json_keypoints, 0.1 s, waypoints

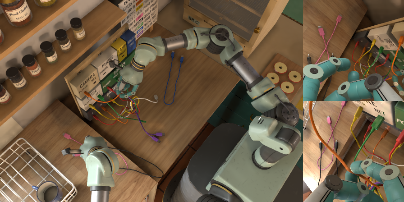R 597 56 242, 12 58 -81, 3 -81 -58, 12, tips 0 28 102, 7 0 143, -7 1 143. L 521 294 317, 61 -21 -77, 72 -25 64, 21, tips 0 -28 100, 12 -7 146, -12 -7 146. Base. Camera 148 435 1333, 27 -36 -89, -77 -64 2
{"right": {"points": [583.3, -13.6, 338.8, 596.8, 69.2, 251.4, 597.7, 43.0, 232.7], "thumb": [0.0, 28.4, 101.8], "index": [6.7, 0.2, 142.8], "middle": [-7.2, 0.5, 142.9]}, "left": {"points": [448.3, 319.7, 409.3, 535.8, 289.2, 330.4, 506.2, 299.5, 304.2], "thumb": [0.0, -27.9, 99.8], "index": [11.8, -6.9, 146.4], "middle": [-12.0, -6.6, 146.5]}, "base": [0.0, 0.0, 0.000]}

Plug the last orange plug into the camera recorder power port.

{"right": {"points": [585.8, -13.9, 333.1, 599.5, 63.8, 242.1, 600.0, 47.5, 230.5], "thumb": [0.0, 28.0, 100.7], "index": [-2.2, -1.4, 138.3], "middle": [2.1, -0.7, 138.4]}, "left": {"points": [415.6, 369.0, 391.2, 499.9, 331.0, 312.2, 471.4, 343.7, 286.1], "thumb": [0.0, -28.2, 99.9], "index": [11.6, -6.9, 146.4], "middle": [-12.1, -6.8, 145.9]}, "base": [0.5, 0.0, 0.000]}
